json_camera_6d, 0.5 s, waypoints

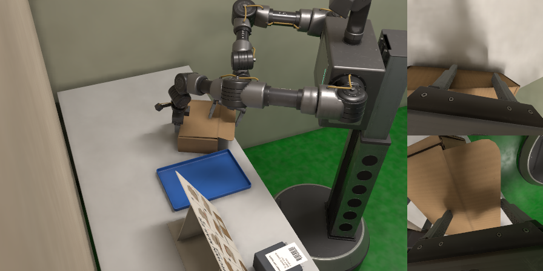R 86 -69 1986, -33 79 52, 94 29 16, 110. L -110 -62 2006, -8 46 88, 8 -88 47, 80. Base. Camera 1370, 1 -74 -68
{"right": {"position": [0.086, -0.069, 1.986], "rotation": [0.021, -0.544, 0.839, 0.945, 0.286, 0.161], "gripper": 0.110}, "left": {"position": [-0.110, -0.062, 2.006], "rotation": [-0.994, -0.104, -0.031, 0.078, -0.881, 0.466], "gripper": 0.080}, "base": [0.000, 0.000, 0.000]}

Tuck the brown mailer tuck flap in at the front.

{"right": {"position": [0.076, -0.069, 1.988], "rotation": [0.020, -0.545, 0.838, 0.942, 0.291, 0.167], "gripper": 0.110}, "left": {"position": [-0.110, -0.062, 2.006], "rotation": [-0.994, -0.103, -0.032, 0.076, -0.881, 0.466], "gripper": 0.080}, "base": [0.000, 0.000, 0.000]}
